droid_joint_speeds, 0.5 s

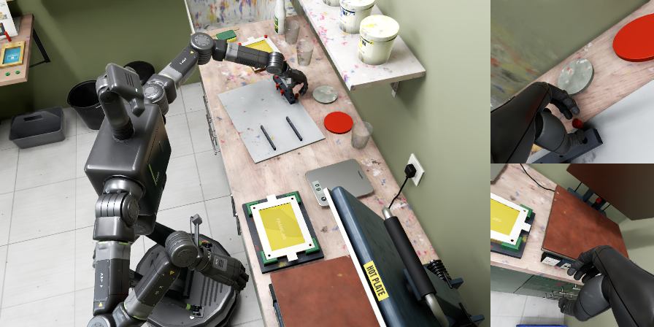R joints 11 69 15 137 69 -95 39, 340 -341 203, 0 0 -100, 100 0 0, 38, tips 15 20 124, 21 74 125, 4 74 126, -12 74 122, -28 76 109. L joints 89 73 -107 71 73 -41 39, 513 602 44, -1 0 -100, -88 -48 0, 25, tips 15 -27 124, 24 -66 125, 6 -67 125, -10 -40 66, -22 -39 60. Torso joints 365. Base. Camera 494 -835 1383, -10 61 -79, 99 10 -5

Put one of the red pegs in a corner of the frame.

[0.00, 0.00, 0.00, 0.00, 0.00, 0.00, 0.00, 0.60, 0.000, 0.000, 0.000, 0.000, 0.000, 0.000, 0.000, 0.000, 0.000, 0.000, 0.000, 0.000, 0.000, 0.000, 0.000, 0.00, 0.00, 0.00, 0.00, 0.00, 0.00, 0.00, 0.84, -0.001, -0.006, -0.002, 0.001, 0.008, 0.000, 0.000, 0.012, 0.000, 0.000, 0.000, 0.000, 0.000, 0.000, 0.000, 0.000, 0.000, 0.000, 0.000]
